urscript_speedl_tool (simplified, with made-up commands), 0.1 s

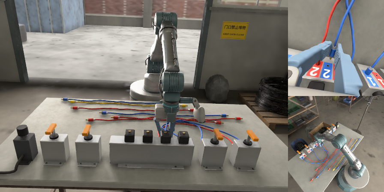R 124 522 758, 2 100 0, 100 -2 0, 13. Base. Camera 1369, 2 40 91, 100 -4 0

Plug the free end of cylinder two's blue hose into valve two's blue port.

speedl(in_tool([-0.031, -0.001, -0.003, 0.00, 0.00, 0.00]), a=5)
rq_move(254)
set_base([0.000, 0.000, 0.00])
